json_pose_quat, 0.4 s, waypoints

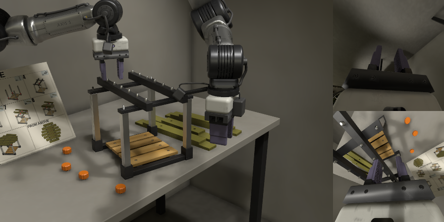R 58 106 1041, 0 0 -100, -25 -97 0, 36. L 420 221 960, 0 0 -100, -58 82 0, 33. Base. Camera 1052 -291 1317, -81 47 -35, 50 86 -1
{"right": {"position": [0.058, 0.106, 1.041], "rotation": [0.001, -0.992, 0.128, -0.001], "gripper": 0.036}, "left": {"position": [0.420, 0.221, 0.960], "rotation": [0.000, -0.303, 0.953, 0.000], "gripper": 0.033}, "base": [0.000, 0.000, 0.000]}

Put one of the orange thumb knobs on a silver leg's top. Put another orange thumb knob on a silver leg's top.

{"right": {"position": [0.047, 0.065, 1.004], "rotation": [0.001, -0.998, 0.068, -0.001], "gripper": 0.043}, "left": {"position": [0.413, 0.212, 0.965], "rotation": [0.027, -0.048, 0.998, 0.002], "gripper": 0.043}}
